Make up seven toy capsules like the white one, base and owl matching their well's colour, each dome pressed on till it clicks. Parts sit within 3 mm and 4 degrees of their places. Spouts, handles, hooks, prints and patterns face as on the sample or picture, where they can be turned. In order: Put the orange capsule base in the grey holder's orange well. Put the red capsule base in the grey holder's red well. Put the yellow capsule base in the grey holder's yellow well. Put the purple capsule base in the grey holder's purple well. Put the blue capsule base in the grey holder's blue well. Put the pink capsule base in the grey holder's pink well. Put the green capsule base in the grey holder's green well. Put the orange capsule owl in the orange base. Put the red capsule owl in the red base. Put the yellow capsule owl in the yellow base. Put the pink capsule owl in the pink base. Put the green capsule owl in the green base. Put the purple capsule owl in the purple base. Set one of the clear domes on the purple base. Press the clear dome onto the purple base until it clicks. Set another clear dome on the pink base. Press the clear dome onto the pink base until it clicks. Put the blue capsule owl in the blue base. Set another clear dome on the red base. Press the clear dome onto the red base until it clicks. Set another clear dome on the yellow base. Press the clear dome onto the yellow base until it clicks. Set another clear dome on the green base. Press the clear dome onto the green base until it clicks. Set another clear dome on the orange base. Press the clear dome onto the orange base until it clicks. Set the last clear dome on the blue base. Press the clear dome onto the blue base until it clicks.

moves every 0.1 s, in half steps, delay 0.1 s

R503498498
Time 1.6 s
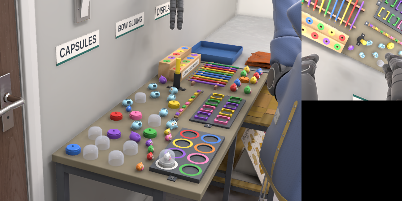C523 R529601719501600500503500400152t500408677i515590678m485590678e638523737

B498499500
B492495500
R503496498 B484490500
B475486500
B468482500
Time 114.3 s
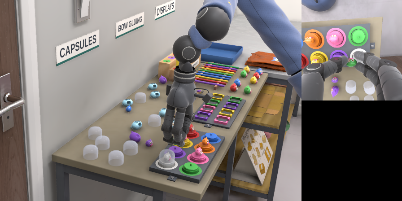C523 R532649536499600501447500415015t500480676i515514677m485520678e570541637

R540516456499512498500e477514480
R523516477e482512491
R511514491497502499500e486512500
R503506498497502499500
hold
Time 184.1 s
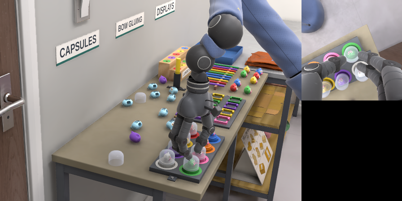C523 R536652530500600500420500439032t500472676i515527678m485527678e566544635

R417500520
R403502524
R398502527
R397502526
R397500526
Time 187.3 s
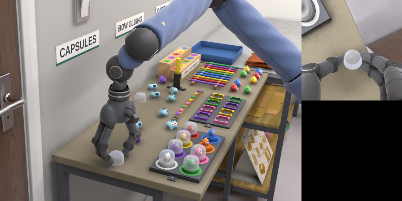C523 R483665541500600500420500439037t500470676i515530678m485530678e554553625

hold
R503494501m500495499
R503486501t500506498
R506472501i500495499
R517454503500492500500
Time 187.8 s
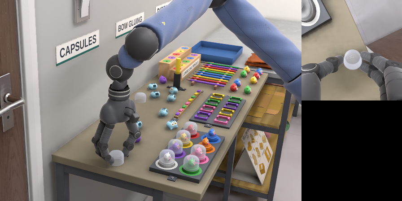C523 R483664541500600500420500439037t500470676i515530678m485530678e555552625

R533440509500480500500
R560442518502466499500
R583452524502454499500t500506499
R595466527500444500500t500507499m500494499
R602478530500440500500i500494499
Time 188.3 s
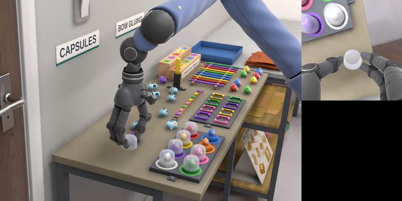C523 R497651545500600500441500419037t500470676i515530678m485530678e566544636

R606488532502436499500t500508498
R607492530502432499500
R607492530502432499500
R605494531502434499500
R605494531502438499500
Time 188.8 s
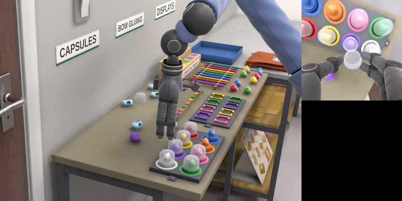C523 R522649554499600499493499400036t500471677i515529678m485530678e577541650

R604494529503442498500
R594496526502452496500
R579500521501464497500
R554508517501476497500
R530512509501486497500
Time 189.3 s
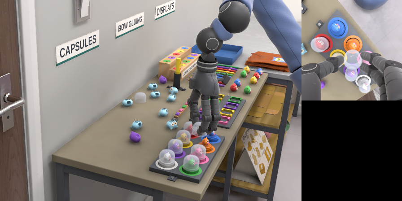C523 R547648562499600500540500408036t500471677i515529678m485530678e588541665

R511508502
hold
hold
hold
R504512499
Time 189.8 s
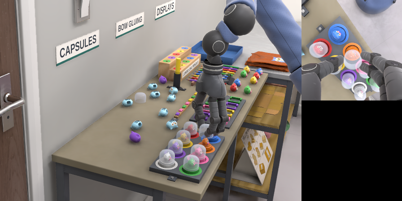C523 R551650563500600500545500411036t500471677i515529678m485530678e588542667

R504528499
R502536499
R502532499
R503524501
R503512501
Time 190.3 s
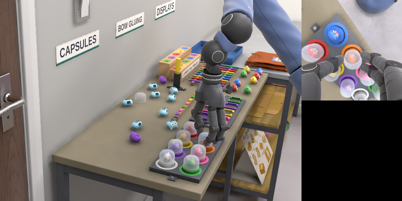C523 R551658563501600500545500411037t500471677i515529678m485530678e584545666

hold
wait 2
R503498501t500504499i500497499m500497499
Rt500501500i500499500m500499500
Rt500498500i500502500m500502500
Rt500497500i500503500m500503500
